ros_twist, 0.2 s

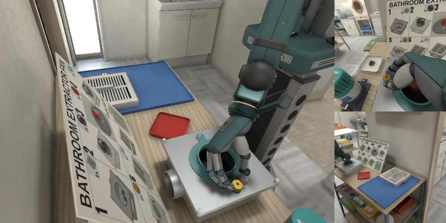R 574 394 102, 3 69 -73, 96 -23 -17, 17, tips 10 29 125, 21 61 125, 5 62 125. Base. Camera 837 544 496, -38 -67 -64, -89 45 5

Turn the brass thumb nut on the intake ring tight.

twist: {linear: {x: -0.003, y: 0.001, z: -0.003}, angular: {x: -0.15, y: -0.06, z: 0.10}}
gripper: {position: 0.025}
thumb: {thumb_x: 0.001, thumb_y: -0.020, thumb_z: -0.003}
index: {index_x: 0.001, index_y: 0.024, index_z: 0.002}
middle: {middle_x: 0.001, middle_y: 0.024, middle_z: -0.001}
cmd_vel: {linear: {x: 0.000, y: 0.000}, angular: {z: 0.00}}
